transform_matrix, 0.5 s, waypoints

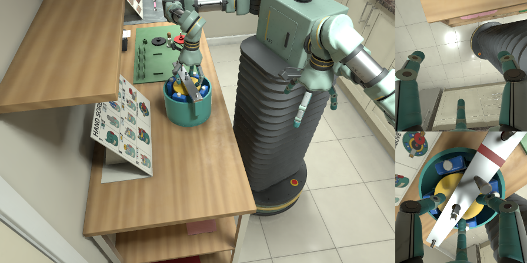R 449 -105 1047, 12 -2 -99, -99 11 -12, 65, tips 0 -42 146, 34 21 146, -33 22 146. L 276 347 1188, 0 0 -100, 1 -100 0, 142, tips 0 82 147, 71 -41 147, -71 -41 147. Base. Camera 838 748 1780, -29 -59 -75, -88 47 -3
right matrix: -0.115 -0.987 0.116 0.449 -0.993 0.113 -0.019 -0.105 0.006 -0.118 -0.993 1.047; gripper: 0.065; thumb: 0.000 -0.042 0.146; index: 0.034 0.021 0.146; middle: -0.033 0.022 0.146
left matrix: 1.000 0.006 -0.003 0.276 0.006 -1.000 -0.003 0.347 -0.003 0.002 -1.000 1.188; gripper: 0.142; thumb: 0.000 0.082 0.147; index: 0.071 -0.041 0.147; middle: -0.071 -0.041 0.147
base: 0.000 0.000 0.000

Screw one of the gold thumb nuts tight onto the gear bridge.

right matrix: -0.116 -0.993 0.003 0.448 -0.993 0.116 0.000 -0.105 0.000 -0.003 -1.000 1.130; gripper: 0.064; thumb: 0.000 -0.040 0.147; index: 0.035 0.020 0.146; middle: -0.034 0.020 0.146
left matrix: 1.000 0.006 -0.002 0.276 0.006 -1.000 -0.002 0.347 -0.002 0.002 -1.000 1.188
